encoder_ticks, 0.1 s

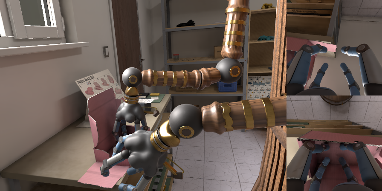R joints -80 4 55 95 -6 -90 -23, 540 -18 25, 14 0 -99, 68 73 10, 51, tips 0 -35 178, 37 1 179, 0 36 179, -36 0 179. L joints -10 -37 14 118 26 -36 -56, 463 273 71, 74 -15 -66, -44 64 -63, 69, tips 0 45 179, 44 0 179, 0 -45 179, -45 0 179. Torso joints 578. Base. Camera 202 806 454, 29 -92 -25, -96 -28 -8
1143,2095,2674,3131,1977,1021,1790,51,0,-35,178,37,1,179,0,36,179,-36,0,179,1932,1632,2206,3392,2340,1644,1409,69,0,45,179,44,0,179,0,-45,179,-45,0,179,578,0,0,2048

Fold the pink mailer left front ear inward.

1138,2085,2670,3127,1981,1031,1796,59,0,-43,181,46,-4,183,0,36,178,-36,0,179,2029,1615,2116,3362,2205,1761,1421,70,0,45,179,45,0,179,0,-45,178,-45,0,179,577,0,0,2048
